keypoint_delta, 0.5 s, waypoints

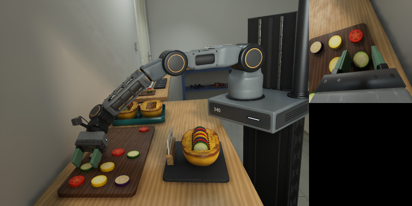R -263 364 666, -19 55 -82, -97 0 23, 55. Base. Camera 1253, -3 27 96, 100 10 0

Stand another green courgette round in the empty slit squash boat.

R501504500494499501506499498 B500500500
